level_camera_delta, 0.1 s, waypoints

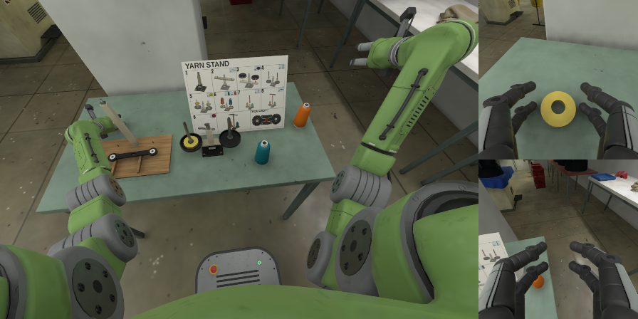R 394 312 571, 8 53 85, 100 0 -9, 34, tips 19 -24 146, 18 26 146, -18 25 147, -18 -25 147. L -601 634 606, -25 58 78, 95 0 30, 69, tips 19 42 147, 18 -43 147, -18 -43 147, -18 43 147. Base. Camera 662, 0 85 53, 100 0 0

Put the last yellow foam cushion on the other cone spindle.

R500500500500500500501t500500500i500501500m500500500 L501500501500501499483t500493499i500507499m500508499r500493499 B500500500
